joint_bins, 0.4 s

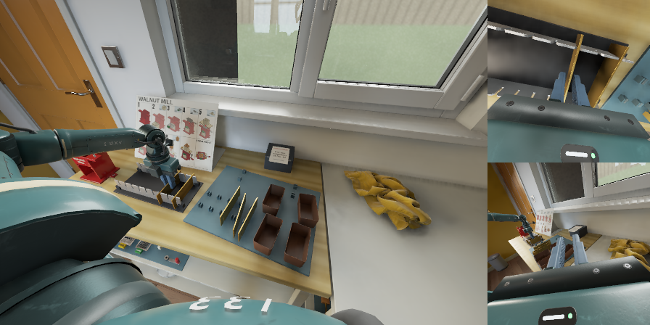R joints 56 90 -77 118 -163 -36 -122, 428 -239 1061, 49 87 0, 87 -49 0, 16. L joints 68 88 -88 95 -92 70 19, 361 526 842, 1 0 -100, 22 -98 0, 14. Torso joints 387. Base. Head 31 39. Camera 103 44 1326, 67 40 -63, 51 -86 0

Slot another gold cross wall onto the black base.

128 128 128 128 128 128 128 38 143 135 149 145 131 163 137 33 128 128 128 128 128 128
